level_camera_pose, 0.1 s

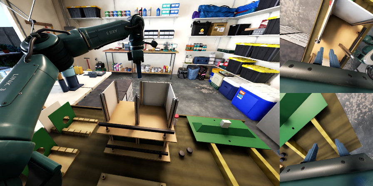R 625 414 193, 0 100 0, 86 0 -51, 57. L -3 163 460, 8 100 1, 7 0 -100, 20. Base. Head 19 31. Camera 569, 0 51 86, 100 0 0
R656604298500600500586500449057 L499541365508600501507500400020 B500500500 E500500

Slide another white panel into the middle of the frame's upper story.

L486542361513599502518500402020
